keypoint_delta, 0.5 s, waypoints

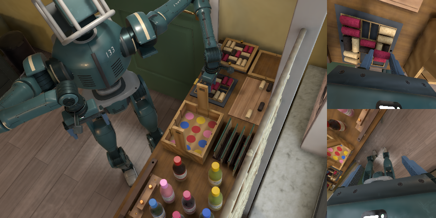R -376 870 526, 0 100 0, -91 0 -42, 110. L 78 1150 886, -3 100 -3, -49 -4 -87, 44. Base. Camera 1221, -11 82 55, 99 13 0

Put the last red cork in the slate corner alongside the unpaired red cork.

R500500500500499500500499500 L443504530500499502494501490 B500500500
